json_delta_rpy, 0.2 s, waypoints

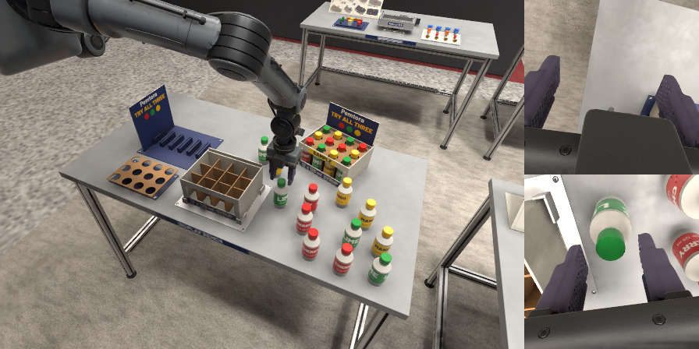R 396 -509 130, 0 0 -100, 28 -96 0, 50. L 576 392 285, 7 0 -100, 32 -95 2, 94. Base. Camera -197 -935 826, 55 48 -68, 66 -75 1

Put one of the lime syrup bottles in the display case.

{"right": {"position": {"x": -0.1, "y": -0.1, "z": -3.4}, "rotation": {"roll": 0.0, "pitch": -0.1, "yaw": 0.0}}, "left": {"position": {"x": 0.0, "y": -0.1, "z": 0.0}}, "base": {"forward": 0.0, "left": 0.2, "turn_left": 0.0}}
